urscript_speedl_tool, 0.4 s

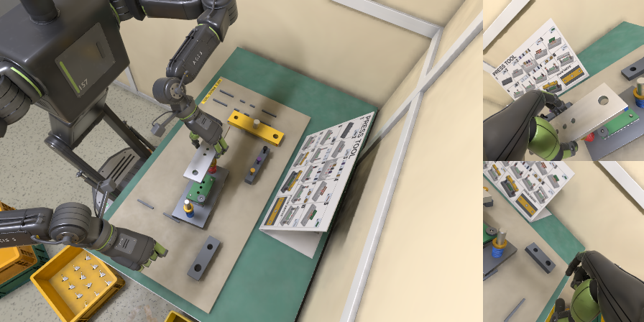R -191 790 151, 0 100 0, 96 0 -26, 26, tips 16 19 107, 17 75 108, 6 44 74, -10 40 66, -21 39 59. L -51 784 449, -1 100 1, -93 -1 37, 50, tips 16 -16 124, 24 -80 125, 7 -80 125, -10 -43 56, -22 -42 51. Base. Camera 972, 6 88 46, 100 -7 0

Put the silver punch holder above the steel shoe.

speedl(in_tool([0.000, 0.000, 0.000, 0.00, 0.00, 0.00]), a=5) # right
rq_move(186) # right
set_thumb([0.000, 0.000, 0.000]) # right
set_index([0.000, 0.000, 0.000]) # right
set_middle([0.000, 0.000, 0.000]) # right
set_ring([0.000, 0.000, 0.000]) # right
set_little([0.000, 0.000, 0.000]) # right
speedl(in_tool([0.136, -0.015, 0.021, 0.00, -0.01, -0.04]), a=5) # left
rq_move(163) # left
set_thumb([0.000, 0.000, 0.000]) # left
set_index([0.000, 0.000, 0.000]) # left
set_middle([0.000, 0.000, 0.000]) # left
set_ring([0.000, 0.000, 0.000]) # left
set_little([0.000, 0.000, 0.000]) # left
set_base([0.000, 0.000, 0.000])
